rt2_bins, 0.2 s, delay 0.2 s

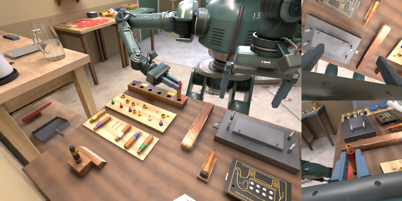R 323 -174 98, 20 93 -30, 98 -21 0, 16. L 479 42 200, 0 0 -100, 0 -100 0, 110. Base. Camera 870 -54 455, -72 -32 -61, -37 93 -5

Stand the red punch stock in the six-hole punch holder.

0 128 128 128 128 128 128 254 128 128 128 128 128 128 0 128 128 128
